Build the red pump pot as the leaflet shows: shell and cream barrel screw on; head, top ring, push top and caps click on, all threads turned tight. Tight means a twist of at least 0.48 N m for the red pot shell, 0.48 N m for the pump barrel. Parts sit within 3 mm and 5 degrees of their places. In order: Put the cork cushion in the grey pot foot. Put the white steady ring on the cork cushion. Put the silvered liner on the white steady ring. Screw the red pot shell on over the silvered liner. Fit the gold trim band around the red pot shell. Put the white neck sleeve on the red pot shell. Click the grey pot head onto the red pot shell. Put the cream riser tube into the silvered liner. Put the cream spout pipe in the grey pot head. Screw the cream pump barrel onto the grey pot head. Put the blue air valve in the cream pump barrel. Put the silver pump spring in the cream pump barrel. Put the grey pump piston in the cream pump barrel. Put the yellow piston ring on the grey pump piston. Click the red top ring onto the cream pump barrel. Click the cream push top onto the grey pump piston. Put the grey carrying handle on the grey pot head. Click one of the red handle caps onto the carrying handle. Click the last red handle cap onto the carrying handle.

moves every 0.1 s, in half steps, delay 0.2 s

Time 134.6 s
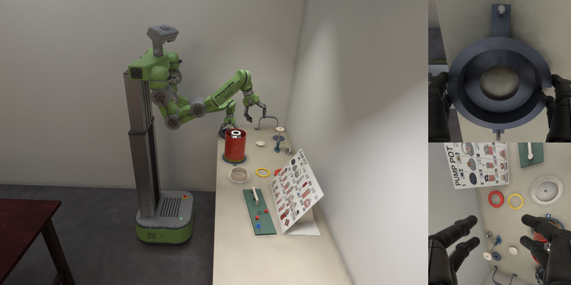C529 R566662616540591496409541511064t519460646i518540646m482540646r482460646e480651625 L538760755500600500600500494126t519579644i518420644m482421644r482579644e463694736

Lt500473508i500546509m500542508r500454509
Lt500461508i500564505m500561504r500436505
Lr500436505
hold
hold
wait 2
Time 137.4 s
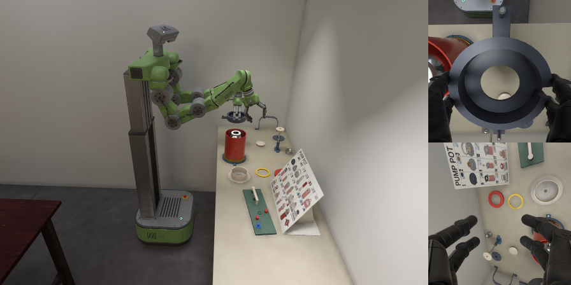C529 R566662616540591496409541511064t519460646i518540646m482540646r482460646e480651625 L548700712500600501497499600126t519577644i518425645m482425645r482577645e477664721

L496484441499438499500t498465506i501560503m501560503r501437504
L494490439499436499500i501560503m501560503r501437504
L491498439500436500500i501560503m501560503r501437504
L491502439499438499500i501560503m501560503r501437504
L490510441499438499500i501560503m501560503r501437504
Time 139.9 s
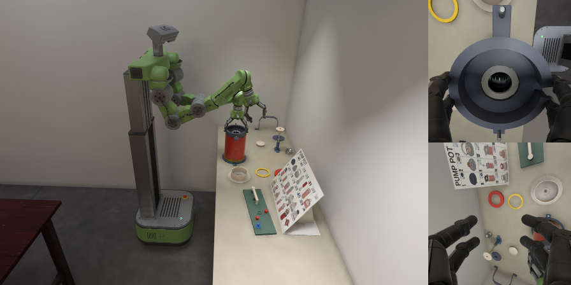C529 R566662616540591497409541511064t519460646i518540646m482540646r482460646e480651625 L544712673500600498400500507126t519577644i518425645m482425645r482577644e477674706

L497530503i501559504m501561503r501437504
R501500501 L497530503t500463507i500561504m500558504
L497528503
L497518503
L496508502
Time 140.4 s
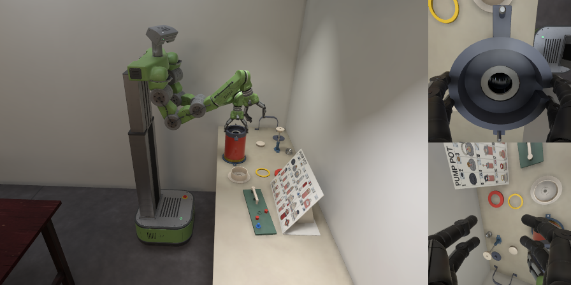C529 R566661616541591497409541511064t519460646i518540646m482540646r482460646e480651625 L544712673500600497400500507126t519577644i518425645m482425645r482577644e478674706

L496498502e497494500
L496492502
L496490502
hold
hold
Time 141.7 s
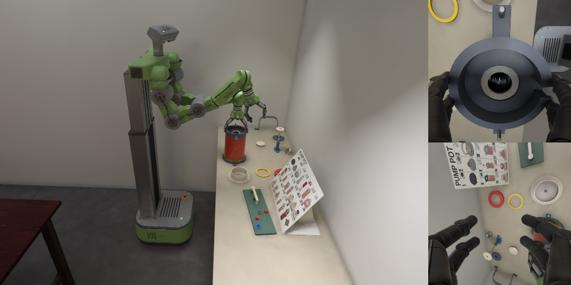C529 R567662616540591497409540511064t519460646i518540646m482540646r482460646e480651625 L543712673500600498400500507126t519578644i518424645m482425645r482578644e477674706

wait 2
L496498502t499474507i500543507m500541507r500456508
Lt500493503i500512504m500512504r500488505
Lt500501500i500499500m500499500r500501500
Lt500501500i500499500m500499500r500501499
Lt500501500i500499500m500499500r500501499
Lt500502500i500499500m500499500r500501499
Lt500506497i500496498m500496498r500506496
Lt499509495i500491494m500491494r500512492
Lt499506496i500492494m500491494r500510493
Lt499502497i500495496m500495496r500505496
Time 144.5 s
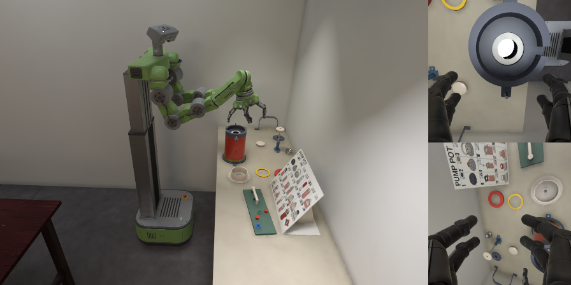C529 R567662616540591497409541511064t519460646i518540646m482540646r482460646e480651625 L550699692500600498400500508120t519570647i518433647m482433647r482566647e481663715

L513486614t500490500i500512500m500512500r500489500
L510484614t500490500i500511500m500512500r500488500
L506482613t500490500i500511500m500512500r500489500
L500482613t500491500i500505500m500505500r500495500
L496482612t500491500i500505500m500505500r500495500
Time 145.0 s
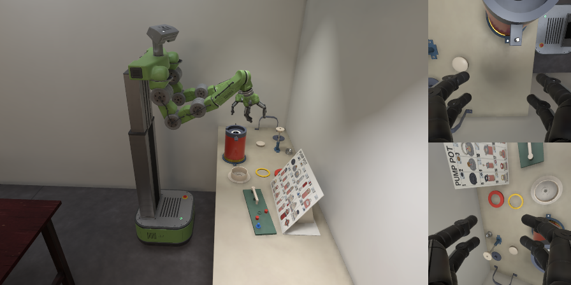C529 R566662616540591497409541511064t519460646i518540646m482540646r482460646e480651625 L555697722499600498400500508092t519558647i518451647m482451646r482549647e482659727

L494484605503502500500t500491500i500504500m500503500
Re503502500 L492486581t500490500i500504500e502478532
Re503504500 L494490555t500494500i500513499m500514499r500487499e502482521
L496494527t500501500i500501500m500501500r500499500
L496498507t500499500i500499500
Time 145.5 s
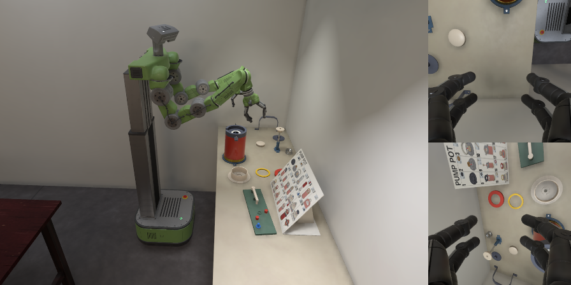C529 R567661617541591496409541511064t519460646i518540646m482540646r482460646e480651625 L555693747499600499400499509070t519544647i518458647m482458647r482542647e482654737

hold
hold
hold
hold
hold
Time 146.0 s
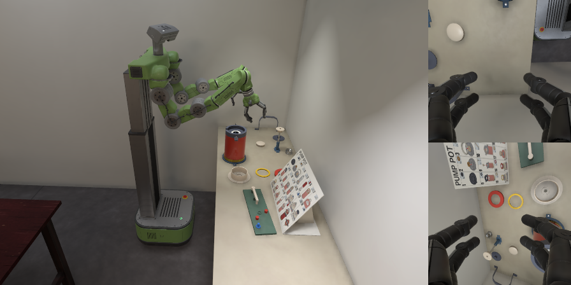C529 R566662616540591496409541511064t519460646i518540646m482540646r482460646e480651625 L554693750499600499400499509067t519542647i518459647m482459646r482541647e482654737

L497498497
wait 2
L497498500
hold
B501499496
B503498484
B507496466
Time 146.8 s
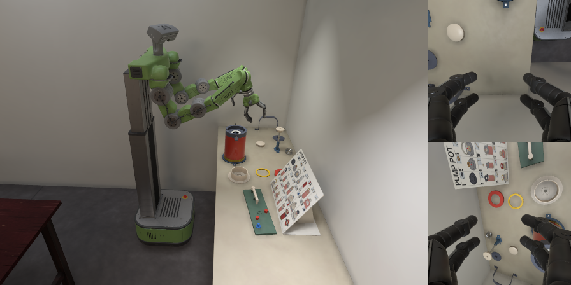C529 R566662616540591496409541511064t519460646i518540646m482540646r482460646e480651624 L554693749499600499400499509067t519542647i518459647m482459646r482541647e483654737

B510494450
B512491438
B514490432
B514490432
B513492436
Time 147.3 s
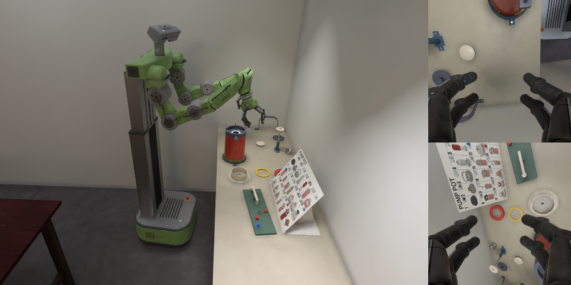C529 R559662589539591490412540525064t519460646i518540646m482540646r482460646e474651608 L568693722499600499403499525067t519542647i518459647m482459646r482541647e497654719

B510493446
B507495461
B504497479
B503499488
B504499482
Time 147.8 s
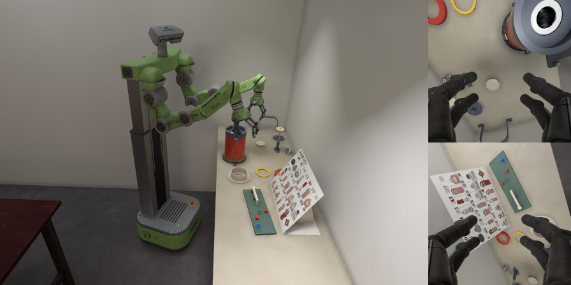C529 R544662557537591483419540542064t519460646i518540646m482540646r482460646e465651595 L578693687499600500410499543067t519542647i518459647m482459646r482541647e506654700

B508498466
B512497449
B515497438
B517496432
B517496433
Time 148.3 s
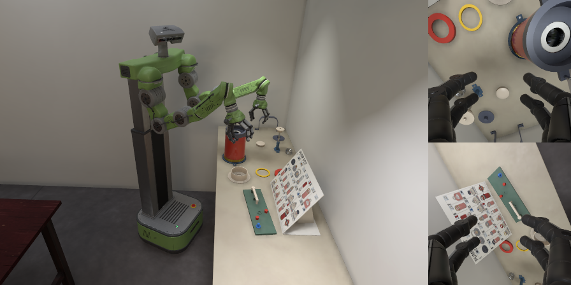C529 R533661543534591478424541551064t519460646i518540646m482540646r482460646e458651586 L582693667499600499415500553067t519542647i518459647m482459646r482541647e513654685

B515496438
B511497449
B508498465
B504499483
hold
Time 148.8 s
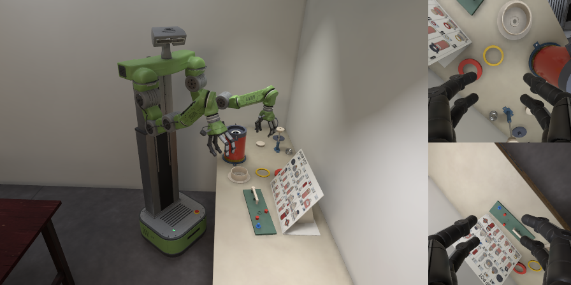C529 R508662515529591472437540566064t519460646i518540646m482540646r482460646e445651576 L583693625499600500429499570067t519542647i518459647m482459646r482541647e519654661

hold
hold
hold
hold
hold
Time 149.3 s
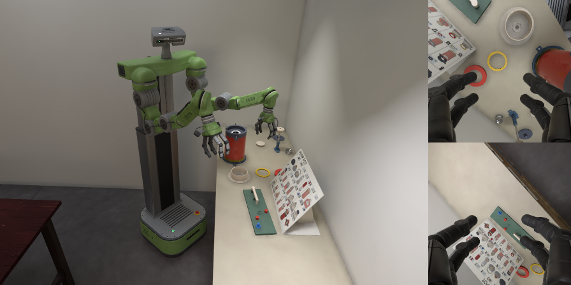C529 R506661514529591471438541567064t519460646i518540646m482540646r482460646e445651575 L582693623499600500430499571067t519542647i518459647m482459646r482541647e519654660

hold
hold
L515504519
L532510539
L552516558
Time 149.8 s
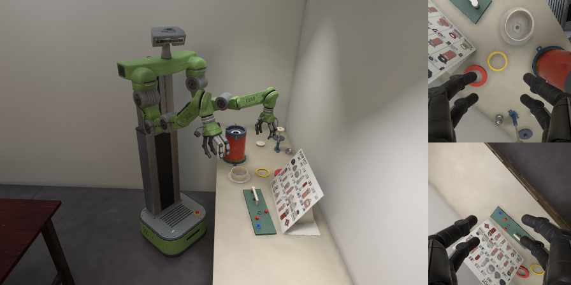C529 R506662513529591471438541567064t519460646i518540646m482540646r482460646e445651575 L583693623499600500430499571067t519542647i518459647m482459646r482541647e520655660

L564520575
L570520586
L569520590500502497500
L566520593e542504534
L562522595e542498537
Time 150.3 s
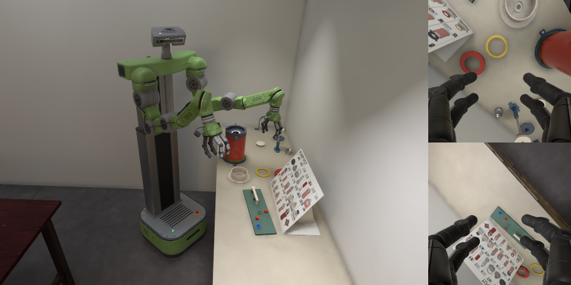C529 R506662513529591471438541567064t519460646i518540646m482540646r482460646e445651575 L598698640498600500430499571067t519542647i518459647m482459646r482541647e530656667

L555520596
L552520599
L549520602
L545520604500502497500
L541520605
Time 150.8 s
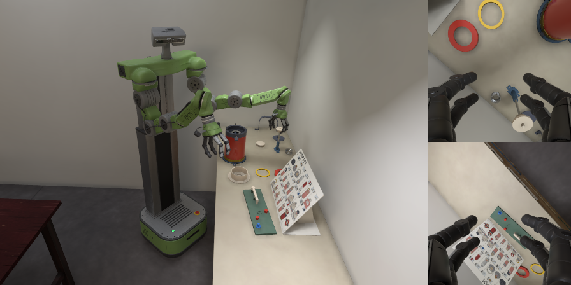C529 R506661513529591471438541567064t519460646i518540646m482540646r482460646e445651575 L614704665499600500431499572067t519542647i518459647m482459646r482541647e541656678

L538518605
L534518604
L528516598
L519512579
L513508553
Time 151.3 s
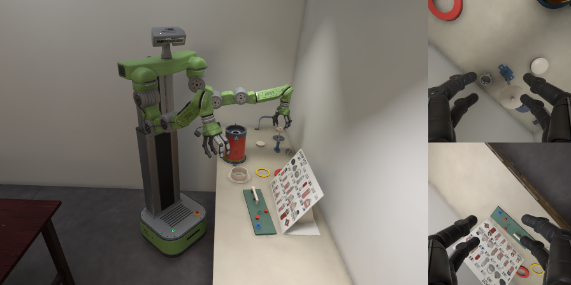C529 R506661514529591471438541567064t519460646i518540646m482540646r482460646e445651575 L625709692499600499431500573067t519542647i518459647m482459646r482541647e550653691

L505502527
hold
hold
L496498499
hold
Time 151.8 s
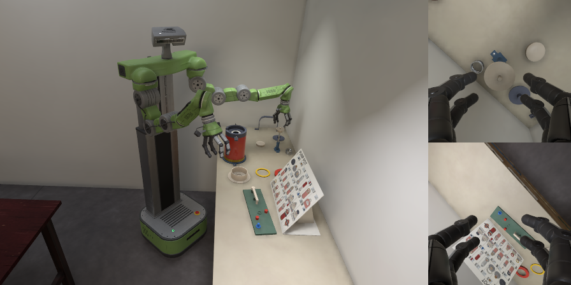C529 R506662513529591471438541567064t519460646i518540646m482540646r482460646e445651575 L628711702500600499431500573067t519542647i518459647m482459646r482541647e551652694

hold
L496510499501502499500
L494524497
L494534497
L497534500
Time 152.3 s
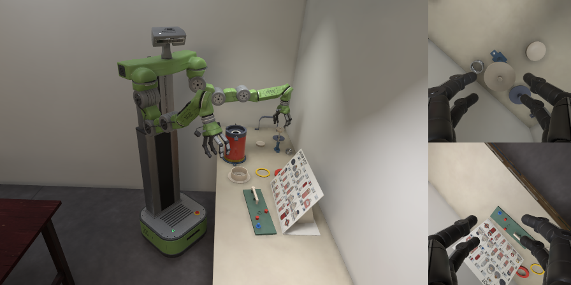C529 R506661514529591471438541567064t519460646i518540646m482540646r482460646e445651575 L628714702500600500432500573067t519542647i518459647m482459646r482541647e551654694

L496532502
L496524502
L496512499
hold
hold
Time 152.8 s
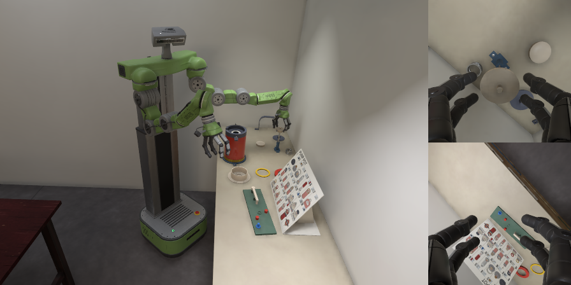C529 R506661514529591471438541567064t519460646i518540646m482540646r482460646e445651575 L628721702500600500432500573067t519542647i518459647m482459646r482541647e551658694

Lt500498500i500503500m500503500r500497500
Lt500495500i500505500m500505500r500495500
L496498502
Lt500495500i500505500m500505500r500495500
Lt500495500i500505500m500505500r500495500
Lt500495500i500505500m500505500r500495500
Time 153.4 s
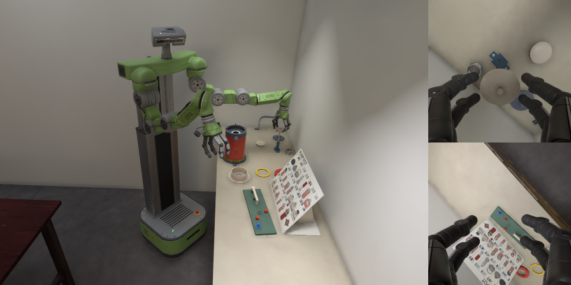C529 R506662513529591471438541567064t519460646i518540646m482540646r482460646e445651575 L628722702500600500432500573059t519538647i518463647m482463647r482537647e551658694

Lt500494500i500505500m500505500r500495500
Lt500494500i500505500m500505500r500495500
Lt500498500i500501500m500501500r500499500
Lt500493498i500511498m500510498r500490498
Lt500486496i500521495m500520495r500481495
Lt500481494i500527492m500527492r500474492
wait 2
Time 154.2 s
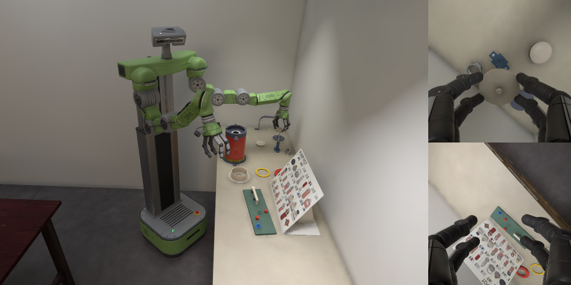C529 R506662514529591471438541567064t519460646i518540646m482540646r482460646e445651575 L628722702500600500432500573045t519530646i518469647m482470646r482530646e551658694

hold
hold
L496496499
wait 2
L494496500
hold
L496492499
L496476499
L496454499
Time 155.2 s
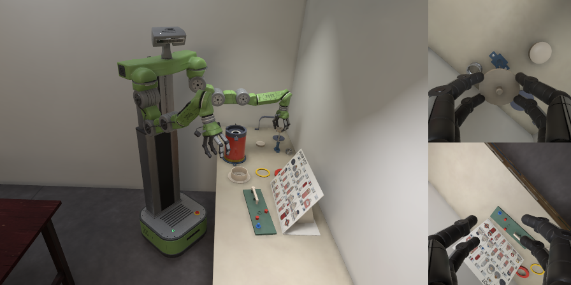C529 R506662514529591471438541567064t519460646i518540646m482540646r482460646e445651575 L628721702500600500432500573044t519530646i518469647m482470646r482530646e551658694

L496440499
L497430500
L494428500
L494430503
L492436517e504466507
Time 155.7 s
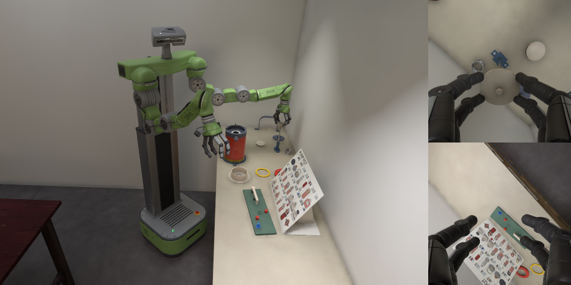C529 R506662513529591471438541567064t519460646i518540646m482540646r482460646e445651575 L628707701501600500432500573044t519530646i518469647m482470646r482530646e551651694

L490442537e505472518
L482460566e499482533
L476472593
L470476604
L467472604e490486548
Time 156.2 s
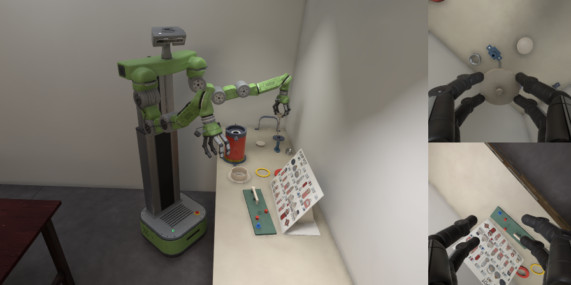C529 R506662513529591471438540567064t519460646i518540646m482540646r482460646e445651575 L626695714501600500432500573044t519530646i518469647m482470646r482530646e550646700

L466462600e491484550
L464458596e491478550
L461454593e490474548
L457456594
L456458590
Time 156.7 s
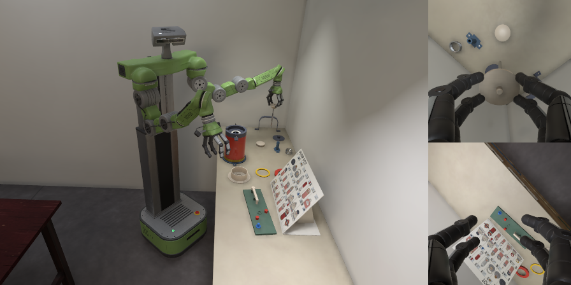C529 R506661513529591471438541567064t519460646i518540646m482540646r482460646e445651575 L618686740500600500432500573044t519530646i518469647m482470646r482530646e547641714

L457460583i501526491m501525492r501476492
L465468563
L474478542e495492523
L486488520t499483495i501525492m501525492r501476493e500502511
L493494507
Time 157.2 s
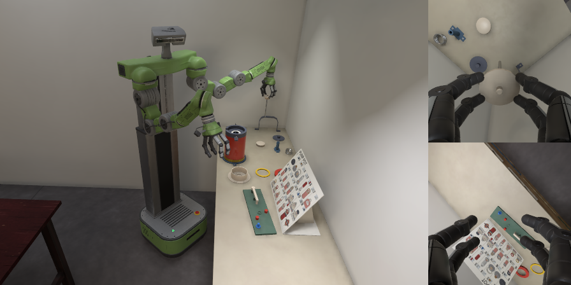C529 R506661514529591471438541567064t519460646i518540646m482540646r482460646e445651575 L609677760500600500432500573044t519530646i518470646m482470646r482530646e543634723

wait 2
Li501525492m501525492r501476493
L496498499i501525492m501525492r501476493
Li501525492m501525492r501476493
L497498497i501525492m501525492r501476493
Li501525492m501525492r501476493
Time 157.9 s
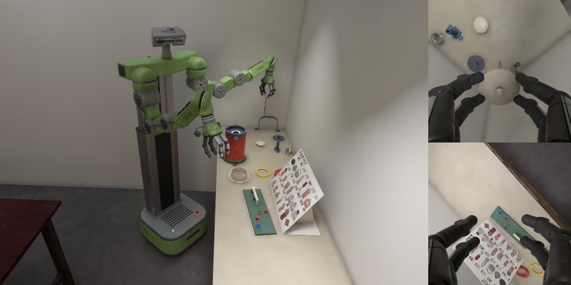C529 R506661514529591471438541567064t519460646i518540646m482540646r482460646e445651575 L608677761500600500432500573044t519530646i518470646m482470646r482530646e543635724

Li501525492m501525492r501476493
L496498499i501525492m501525492r501476493
Li501525492m501525492r501476493
Li501525492m501525492r501476493 B501498500
Li501525492m501525492r501476493 B504494500
Li502525492m502525492r502476493 B508487500
Li502525492m502525492r502476493 B513480500
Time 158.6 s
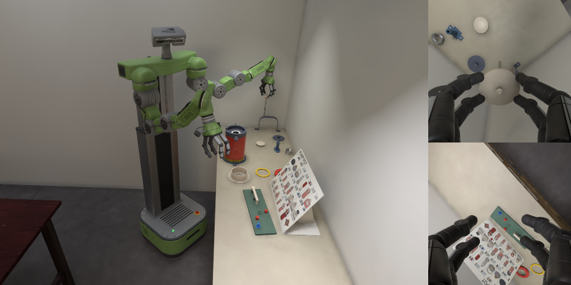C529 R506661513529591471438541567064t519460646i518540646m482540646r482460646e445651574 L609677760500600500432500573044t519530646i518470646m482470646r482530646e543635723

Li502525492m502525492r502476493 B517473501
Li502525492m502525492r502476493 B522467501
Li502525492m502525492r502476493 B525461501
Li502525492m502525492r502476493 B528456500
Li502525492m502525492r502476493 B531452501
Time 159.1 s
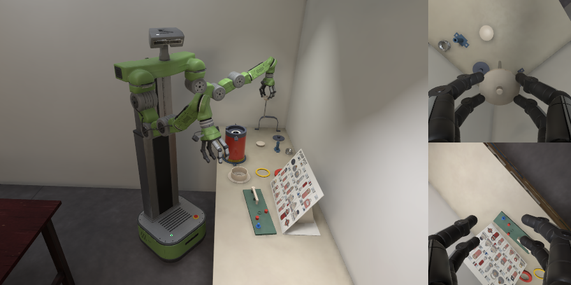C529 R504662498529591471438541567064t519460646i518540646m482540646r482460646e442651556 L606677745500600500432500573044t519530646i518470646m482470646r482530646e540635706

Li502525492m502525492r502476493 B535448501
Li502525492m502525492r502476493 B537444501
Li502525492m502525492r502476493 B538441501
Li502525492m502525492r502476493 B539439501
Li502525492m502525492r502476493 B541437501
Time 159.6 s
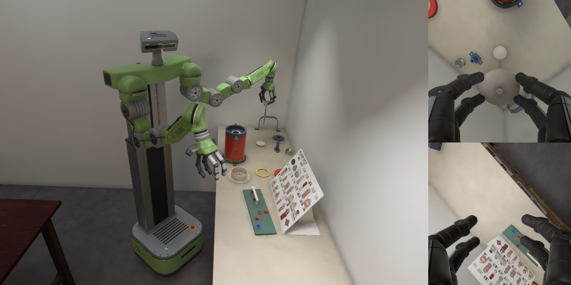C529 R499661467529591471437541567064t519460646i518540646m482540646r482460646e437651524 L600677714500600500431500573044t519530646i518470646m482470646r482530646e534635674

Li502525492m502525492r502476493 B541437501
Li502525492m502525492r502476493 B540438501
Li502525492m502525492r502476493 B539440501
Li502525492m502525492r502476493 B538442501
Li502525492m502525492r502476493 B536444501
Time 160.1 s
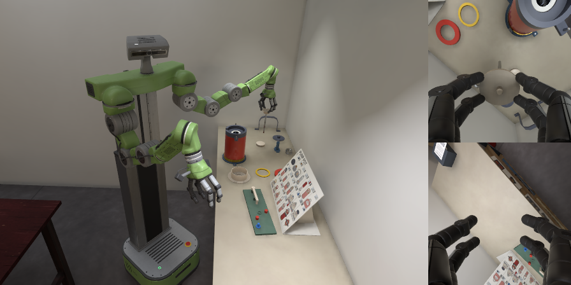C529 R493662429529591472437540566064t519460646i518540646m482540646r482460646e431651486 L593677676500600500431500573044t519530646i518470646m482470646r482530646e527635636

Li502525492m502525492r502476493 B534447501
L494498500i502525492m502525492r502476493 B531452501
Li502525492m502525492r502476493 B528457501
Li502525492m502525492r502476493 B524463501
Li502525492m502525492r502476493 B520469500
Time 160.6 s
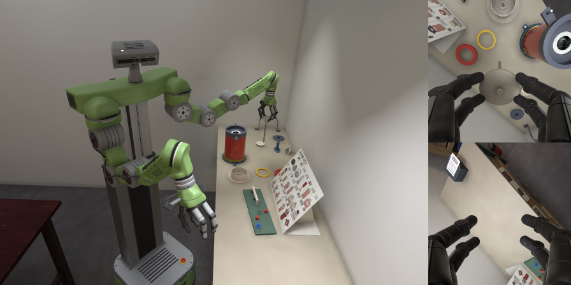C529 R488662396529591472437540566064t519460646i518540646m482540646r482460646e426651455 L587677645500600500431500572044t519530646i518470646m482470646r482530646e522635606

Li502525492m502525492r502476493 B516475500
Li502525492m502525492r502476493 B512481500
Li502525492m502525492r502476493 B508488501
Li502525492m502525492r502476493
Li502525492m502525492r502476493
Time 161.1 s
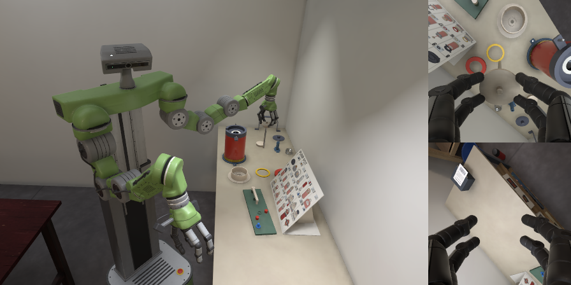C529 R486662380529591472437540566064t519460646i518540646m482540646r482460646e424651441 L585677629500600500431500572044t519530646i518470646m482470646r482530646e520635592

Li502525492m502525492r502476493
Li502525492m502525492r502476493
Li502525492m502525492r502476493
Li502525492m502525492r502476493
Li502525492m502525492r502476493
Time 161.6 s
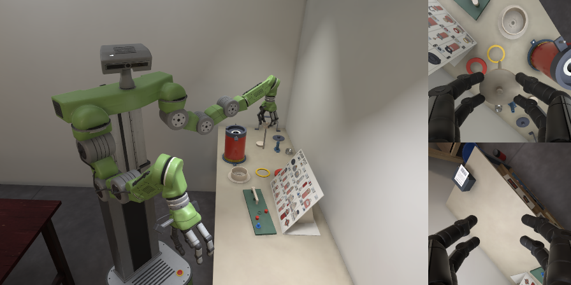C529 R486661381529591471437541566064t519460646i518540646m482540646r482460646e424651441 L585678629500600500431500572044t519530646i518470646m482470646r482530646e520635591

Li502525492m502525492r502476493
Li502525492m502525492r502476493
Li502525492m502525492r503476493
Li503525492m503525492r503476493
L489492506i503525492m503525492r503476493
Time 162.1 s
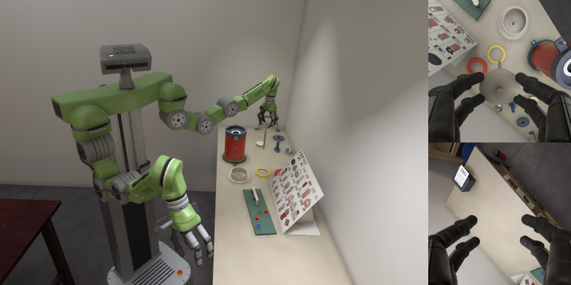C529 R486662380529591472437541566064t519460646i518540646m482540646r482460646e424651441 L585677628500600500431500572044t519530646i518470646m482470646r482530646e520635591

L478484520i503525492m503525492r503476493
L464472541i503525492m503525492r503476493
L449462559i503525492m503525492r503476493e481478532
L440456572i503525492m503525492r503476493
L436456577i503525492m503525492r503476493
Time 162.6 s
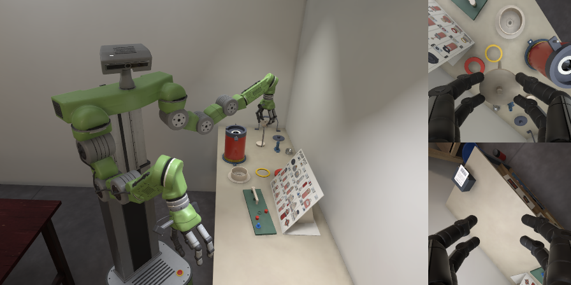C529 R486662380529591472437540566064t519460646i518540646m482540646r482460646e424651441 L580674634500600500431500572044t519530646i518470646m482470646r482530646e516632595

L433458577i503525492m503525492r503476493e473474540
L431462575i503525492m503525492r503476493
L430468574500502500500i503525492m503525492r503476493
L424480574i503525492m503525492r503476493
L421488571i503525492m503525492r503476493
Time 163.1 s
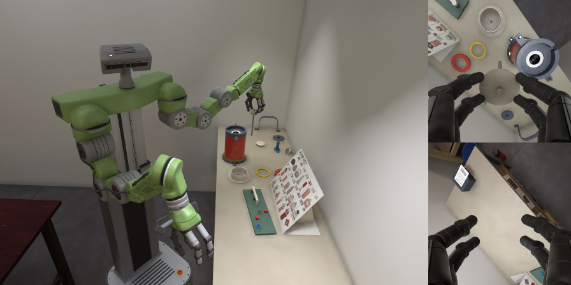C529 R486661380529591472437541566064t519460646i518540646m482540646r482460646e424651441 L564663655501600500431500572044t519530646i518470646m482470646r482530646e508624606

L420494567i503525492m503525492r503476493e464502535
L431498553i503525492m503525492r503476493
L447498538i503525492m503525492r503476493
L468496522i503525492m503525492r503476493
L485498507i503525492m503525492r503476493
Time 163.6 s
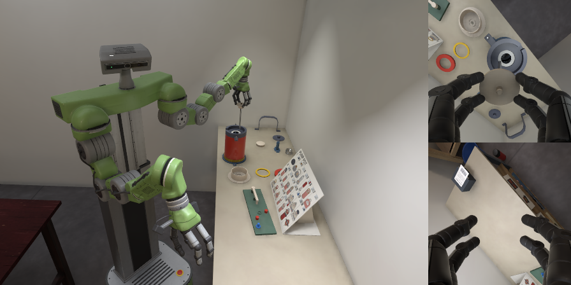C529 R486661380529591472437541566064t519460646i518540646m482540646r482460646e424651441 L546662672501600500431501573044t519530646i518470646m482470646r482530646e500623614

Lt498484496i503525492m503525492r503476493
Li503525492m503525492r503476493
Li503525492m503525492r503476493
L496504499t499483495i503525492m503525492r503476493
L497518497i503525492m503525492r503476493
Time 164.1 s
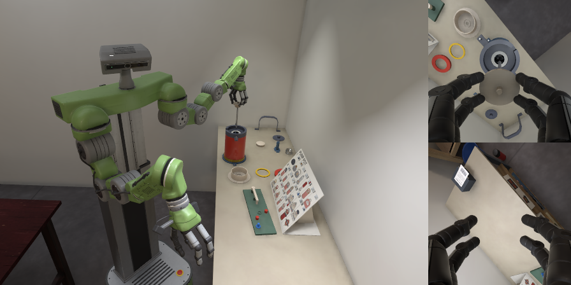C529 R486662380529591472437540566064t519460646i518540646m482540646r482460646e424651441 L543662673500600500431500573045t518530647i518470646m482470646r482530646e499623615

L496540496i503525492m503525492r503476493
L497560497i503525492m503525492r503476493
L496574499i503525492m503525492r503476493
L497580500i503525492m503525492r503476493
L496582499i503525492m503525492r503476493
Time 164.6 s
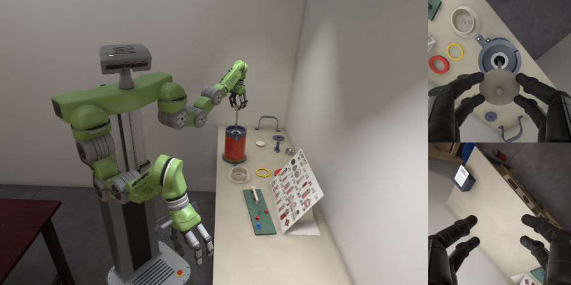C529 R486662380529591472437541566064t519460646i518540646m482540646r482460646e424651441 L543671673500600500431500573045t518530647i518470646m482470646r482530646e499634614

L496582499i503525492m503525492r503476493
L496582499501500499500i503525492m503525492r503476493
L497582500i503525492m503525492r503476493
L497582500i503525492m503525492r503476493
L497580500i503525492m503525492r503476493
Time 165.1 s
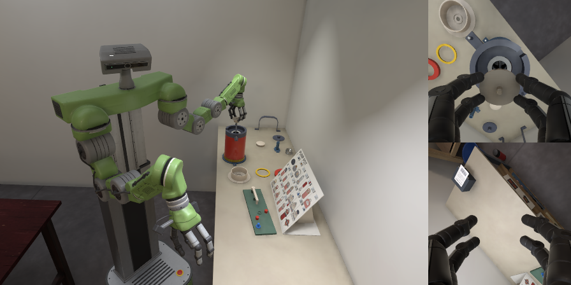C529 R486661380529591472437541566064t519460646i518540646m482540646r482460646e424651441 L543693673501600500431500573045t518530647i518470646m482470646r482530646e498653613

L497566500i503525492m503525492r503476493
L496550499i503525492m503525492r503476493
L496532499i503525492m503525492r503476493
L496520499i503525492m503525492r503476493
L497510500i503525492m503525492r503476493
